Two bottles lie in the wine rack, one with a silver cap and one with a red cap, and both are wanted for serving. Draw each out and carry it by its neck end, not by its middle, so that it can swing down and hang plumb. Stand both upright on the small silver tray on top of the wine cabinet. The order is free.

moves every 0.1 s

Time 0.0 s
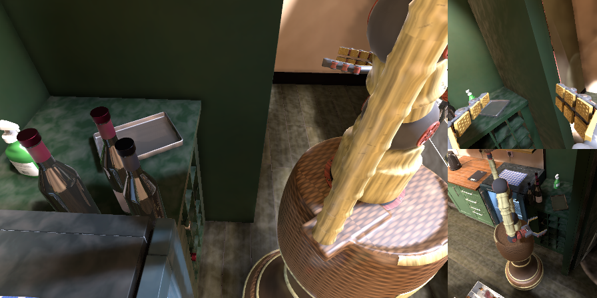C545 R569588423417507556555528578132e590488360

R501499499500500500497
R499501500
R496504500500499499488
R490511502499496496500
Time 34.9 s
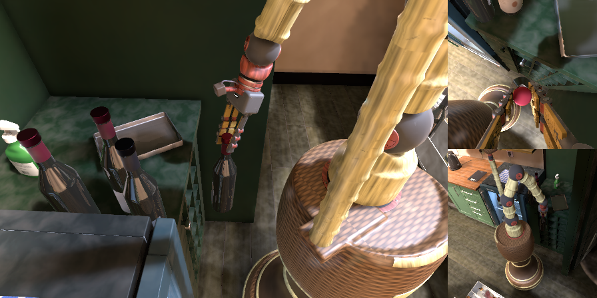C545 R500635397470594485456501590032e562480373

R503440515500511501500e545488461
R502439515500511501500e542491464
R501439516500511501500
R502438516500510501500
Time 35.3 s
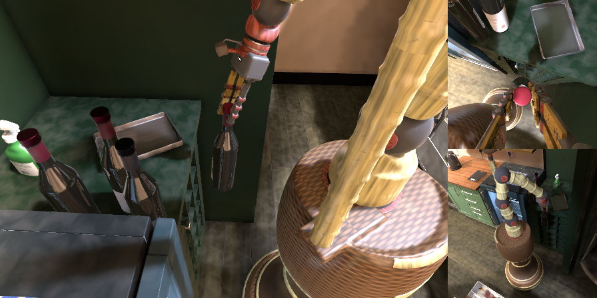C545 R501612402468594489470501596032e579475358

R502438515500510502500
R502438515500511502500
R501439515500511501500
R499440515500510501500
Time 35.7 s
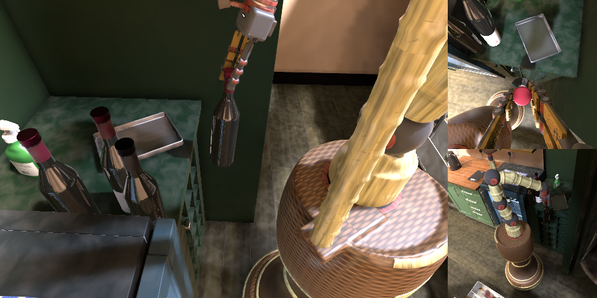C545 R502589408466594494485501599031e591475346

R494443514500508501500
R484451511500505502500
R474461508
R461474504499499502500
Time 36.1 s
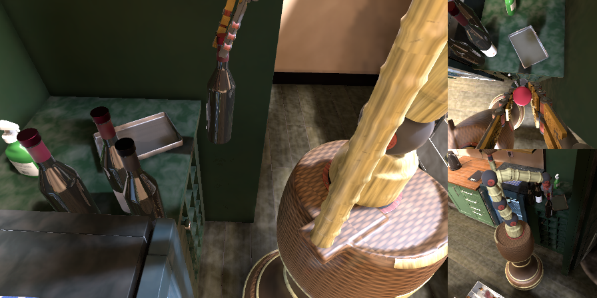C545 R498572412465594497492501600032e592475345

R452483501499496502500
R446491499499493503500
R444494498500492503500
R444496497500493503500
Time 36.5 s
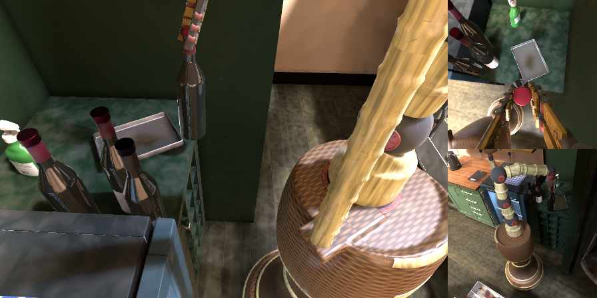C545 R475568413465593493484501599031e580474356

R445497497500493503500
R444498497499494503500
R444499498499494503500
R443500499500494503500
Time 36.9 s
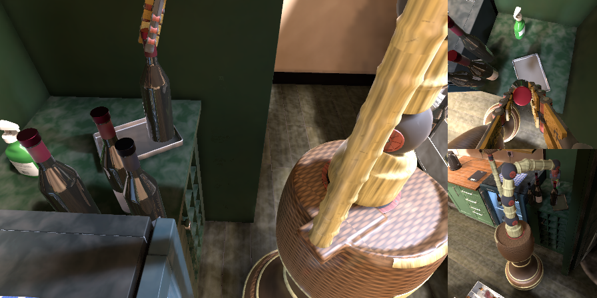C545 R454569411465593490477502597031e563476366

R444501499500495503500
R447500499500496503500
R453499498499496502500
R462498499499496502500
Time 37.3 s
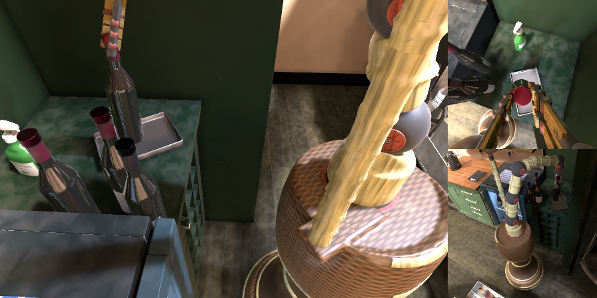C545 R429571411464593487469501595031e546481373

R470497499500497502500
R480496500500498503500
R489495500
R497495500
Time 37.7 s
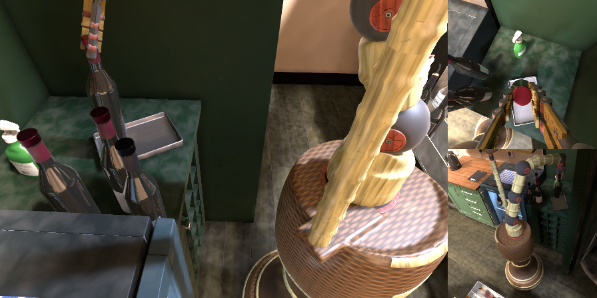C545 R419572411464592486466501594031e539485376

R501495500
hold
hold
hold
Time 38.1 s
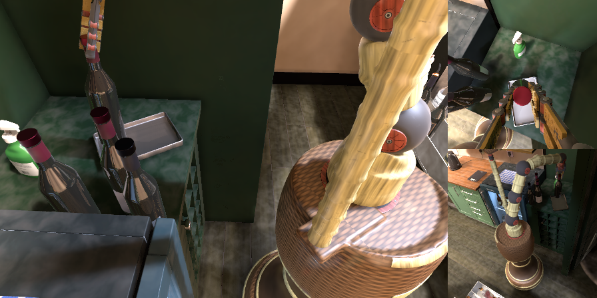C545 R419572411463592486466501594031e538485376

hold
R503495499
hold
R503495499500500500500
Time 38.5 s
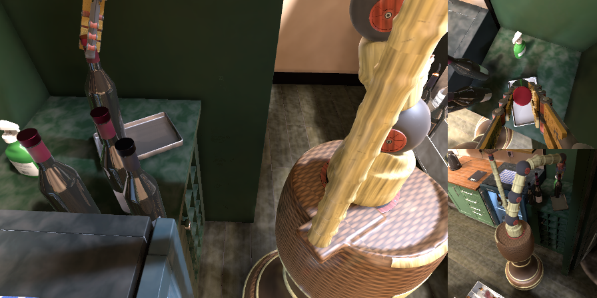C545 R419572411463592486466501594031e538485376

hold
hold
R502495500500500501500
R502497500
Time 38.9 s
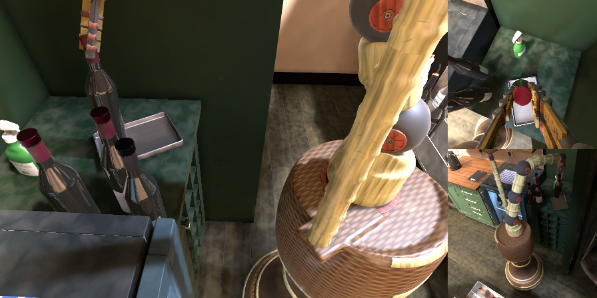C545 R419572410464592486466501594031e538485376

R501501499501500500500
R499508498502500499500
R496515497503500497500
R495518497503500497500
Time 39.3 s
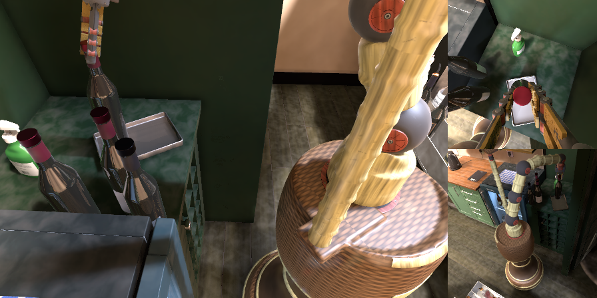C545 R418576410466593489466499594031e536486376

R496517497503500497500
R499513498
R502509499
R503505500500500500500
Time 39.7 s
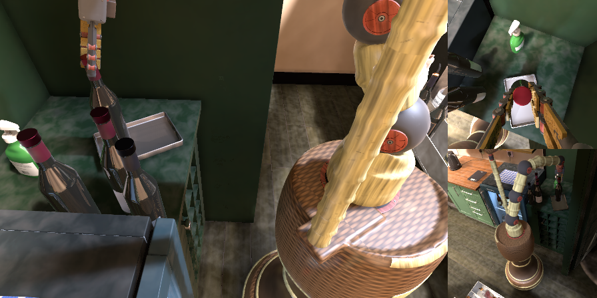C545 R416583409468595492466497594031e532488376

R503506500
R501508500
hold
hold
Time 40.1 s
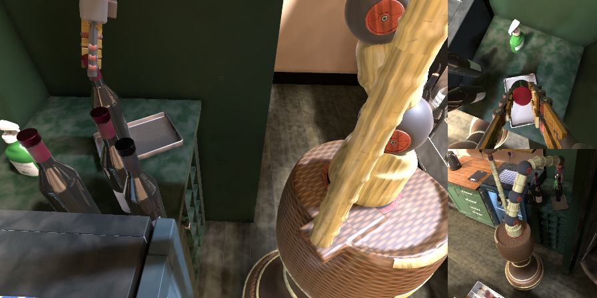C545 R416583409468594492466496594031e531488376

hold
hold
R503507499500500499510
R503505498500500499508
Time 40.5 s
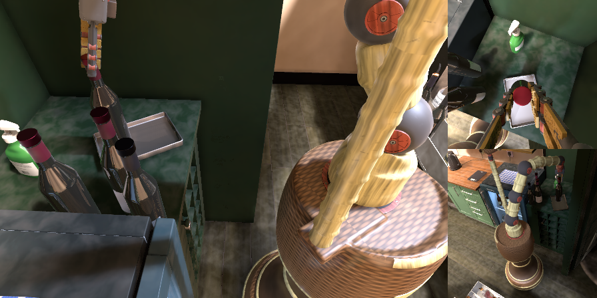C545 R416583410468594492466497594031e531489376

R503502498500499499517
R503501498
hold
R503499499
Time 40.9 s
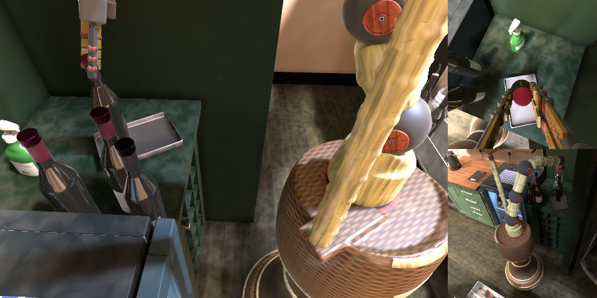C545 R415584409469595492465497594040e531489376

hold
hold
hold
hold
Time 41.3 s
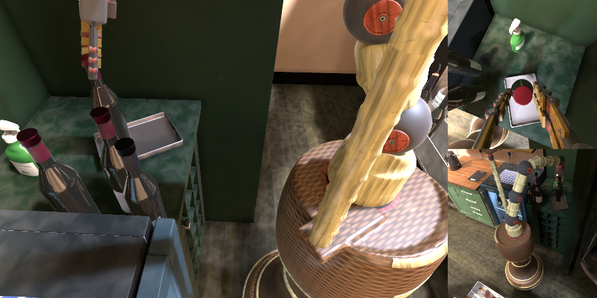C545 R416584409469595492465497594049e531488376

R502495500
R505489500
R509478501
R515471502500501500500
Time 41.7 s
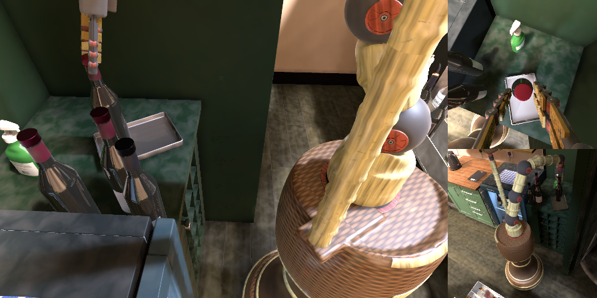C545 R418579410469595492465497594049e533487376

R525470502500502501500
R535476502499503502500
R546485501498503503500
R553493501497504504500
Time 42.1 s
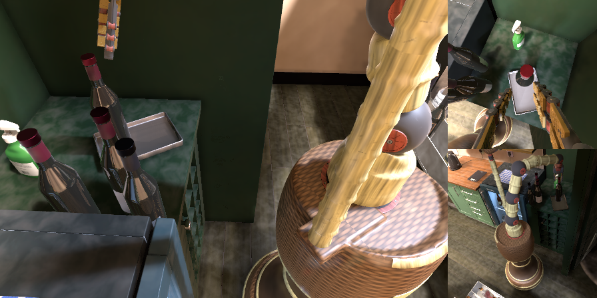C545 R432571411465593492469497595049e546481372

R558499501497505504500
R558501500498505504500
R557506496498505503500
R555513493497505502500
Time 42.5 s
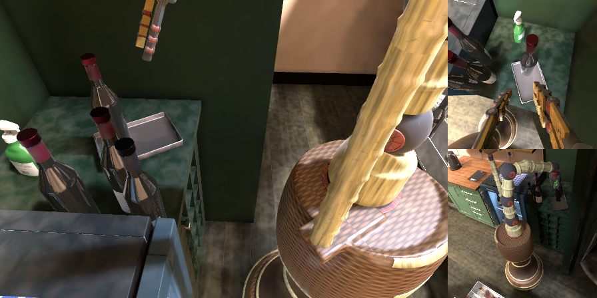C545 R455573410459591491476499597049e566476365

R551521489497504502500
R547528487497503502500
R541534483497503502500
R536538480497503502500
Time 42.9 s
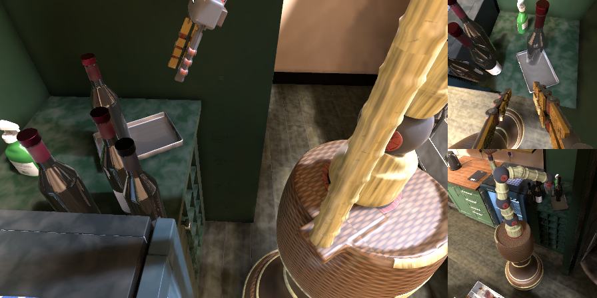C545 R473585405455589489481502598049e578475358

R532542479498502501500
R529543478498502501500e503500499
R527545479498502501500e497501503
R525546480498502502500e493503505
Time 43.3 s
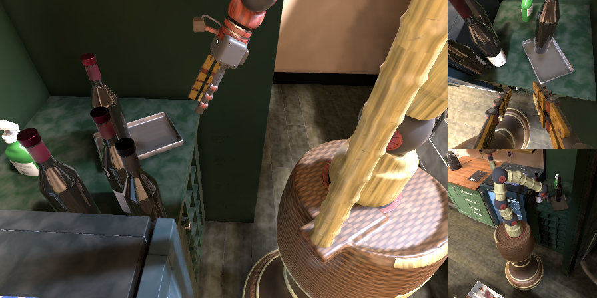C545 R484604396453587488484505599049e581475356

R522549481498502502500
R518550483498503502500
R514551485498503502500
R510553487498503502500
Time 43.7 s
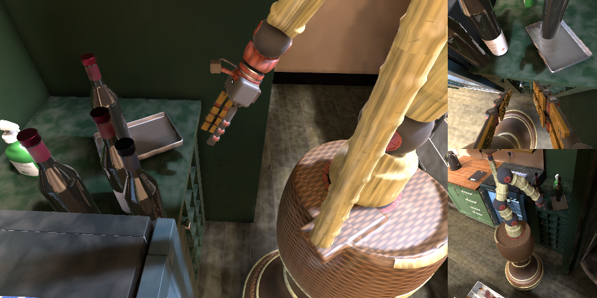C545 R490625390450585487487508599049e574479361

R505553489498503503500
R502554491498503503500
R499554493498504504500
R497554494499504504500
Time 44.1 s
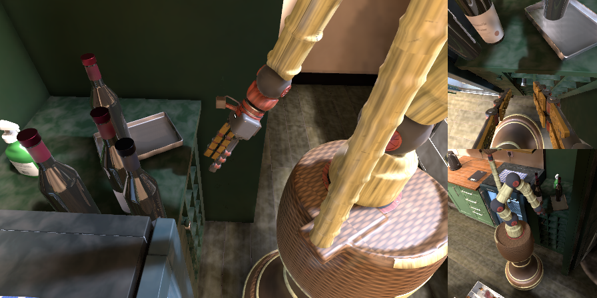C545 R490648386446583487492511599049e564494369

R496554494499504504500
R495554494499503503500
R494554494499504503500
R494553494499504504500
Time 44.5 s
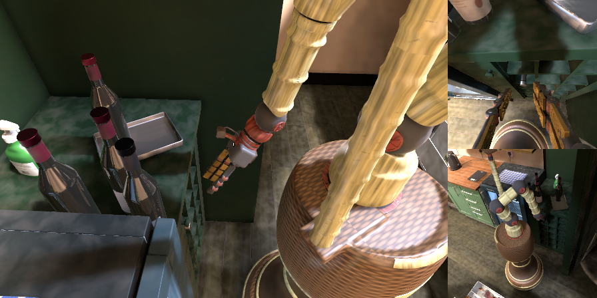C545 R488671384442581488496512599049e556514374

R494551493499504504500e468548517
R493550493499504504500
R491552493499504504500
R490552492499504504500e463555514
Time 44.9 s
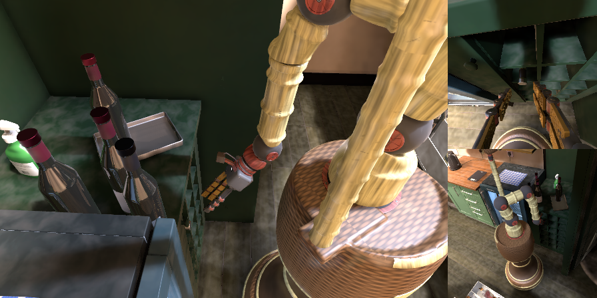C545 R485690382438578489500514599049e544534379

R491550491499504504500
R490549492498504504500
R490543492499503504500
R492535493499503503500e461542511
